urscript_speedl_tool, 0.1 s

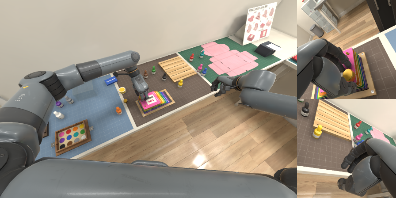R 367 486 375, -1 100 0, -1 0 100, 21, tips 17 28 123, 25 66 125, 6 66 124, -13 40 67. L -49 556 394, 1 100 -3, -66 2 75, 33, tips 17 -22 124, 26 -72 125, 6 -71 124, -13 -40 66. Base. Head 4 56. Camera 640, 0 83 56, 100 0 0

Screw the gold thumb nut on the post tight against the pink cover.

speedl(in_tool([0.000, 0.000, 0.000, 0.00, 0.00, 0.00]), a=5) # right
rq_move(198) # right
set_thumb([0.000, 0.000, 0.000]) # right
set_index([0.000, 0.000, 0.000]) # right
set_middle([0.000, 0.000, 0.000]) # right
set_ring([0.000, 0.000, 0.000]) # right
speedl(in_tool([0.003, 0.005, -0.003, 0.01, 0.01, -2.00]), a=5) # left
rq_move(169) # left
set_thumb([0.000, 0.000, 0.000]) # left
set_index([0.000, 0.000, 0.000]) # left
set_middle([0.000, 0.000, 0.000]) # left
set_ring([0.000, 0.000, 0.000]) # left
set_base([0.000, 0.000, 0.00])
set_head([0.00, 0.00])
